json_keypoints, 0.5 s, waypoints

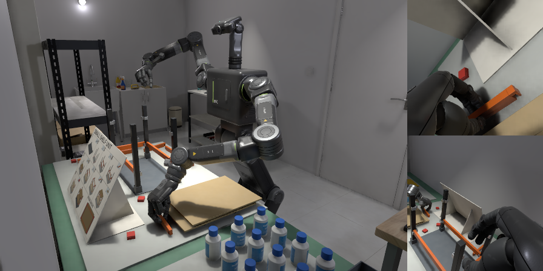R 299 -374 411, 0 54 -84, 82 48 31, 29, tips 15 25 124, 24 68 125, 6 69 125, -10 40 66, -21 39 59. L 522 301 32, 0 20 -98, -100 -3 0, 6, tips 14 -35 124, 24 -55 126, 6 -56 125, -10 -41 57, -21 -38 54. Base. Camera 821 1093 598, -49 -82 -30, -86 51 0
{"right": {"points": [298.8, -439.4, 511.5, 279.2, -386.0, 403.1, 319.1, -362.5, 418.4], "thumb": [14.6, 24.9, 124.3], "index": [23.5, 68.4, 125.1], "middle": [6.0, 68.8, 125.0], "ring": [-9.5, 40.4, 65.8], "little": [-21.5, 38.9, 59.2]}, "left": {"points": [522.8, 276.3, 149.1, 509.5, 300.2, 31.6, 535.1, 301.0, 31.7], "thumb": [14.4, -34.9, 124.2], "index": [24.4, -54.8, 125.6], "middle": [6.1, -56.3, 125.0], "ring": [-9.5, -40.7, 57.3], "little": [-20.6, -38.4, 53.7]}, "base": [0.0, 0.0, 0.000]}

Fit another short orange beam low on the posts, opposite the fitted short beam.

{"right": {"points": [299.0, -439.0, 511.6, 279.5, -385.6, 403.1, 319.3, -362.2, 418.4], "thumb": [14.8, 25.5, 124.6], "index": [23.6, 68.1, 125.1], "ring": [-10.4, 39.6, 65.9], "little": [-21.4, 38.3, 59.2]}, "left": {"points": [523.6, 274.9, 157.5, 512.4, 299.6, 40.2, 532.4, 300.4, 40.1], "thumb": [18.3, -54.9, 117.2], "index": [21.9, -44.9, 121.6], "middle": [5.2, -47.8, 121.1], "ring": [-9.7, -40.8, 56.9], "little": [-20.5, -38.7, 53.5]}}
